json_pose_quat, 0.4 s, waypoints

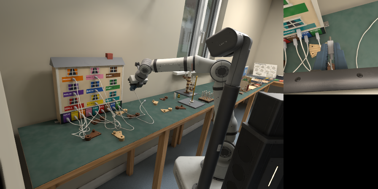R 401 481 949, 58 28 -77, 43 -90 0, 11. Base. Camera -578 539 1246, 94 -12 -32, -9 -99 9
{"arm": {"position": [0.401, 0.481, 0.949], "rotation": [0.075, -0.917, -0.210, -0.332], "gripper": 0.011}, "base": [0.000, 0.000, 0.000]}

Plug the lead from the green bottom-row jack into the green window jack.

{"arm": {"position": [0.377, 0.557, 0.950], "rotation": [0.109, -0.889, -0.289, -0.337], "gripper": 0.000}}
